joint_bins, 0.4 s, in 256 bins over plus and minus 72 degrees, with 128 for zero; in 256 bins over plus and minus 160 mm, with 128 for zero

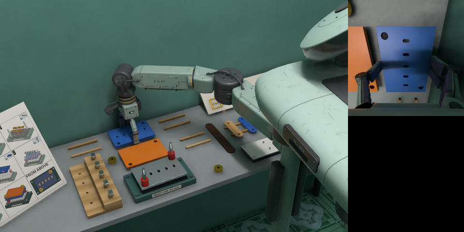R joints -8 96 -95 56 -83 89 -34, 770 390 796, 0 0 -100, 99 13 0, 104. Torso joints 593. Base. Camera -557 571 1774, 80 -21 -57, -29 -96 -5

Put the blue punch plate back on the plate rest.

128 128 128 128 128 127 128 242 128 128 128 128
